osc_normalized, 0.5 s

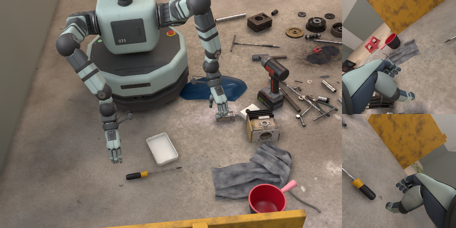R 605 -73 136, 15 1 -99, 99 8 15, 46, tips 13 10 104, 18 69 105, 3 69 105, -10 69 102. L 422 350 154, 6 -14 -99, -90 -43 1, 62, tips 12 -2 104, 18 -76 105, 3 -77 105, -10 -77 102. Camera 1550 200 1323, -70 -3 -72, 5 99 -9

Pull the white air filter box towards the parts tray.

[0.115, 0.313, -0.358, -0.001, -0.010, 0.029, -0.14, 0.000, 0.000, 0.000, 0.000, 0.000, 0.000, 0.000, 0.000, 0.000, 0.000, 0.000, 0.000, -0.374, 0.584, -0.002, 0.139, 0.065, 0.118, -0.55, 0.000, 0.000, 0.000, 0.000, 0.000, 0.000, 0.000, 0.000, 0.000, 0.000, 0.000, 0.000]
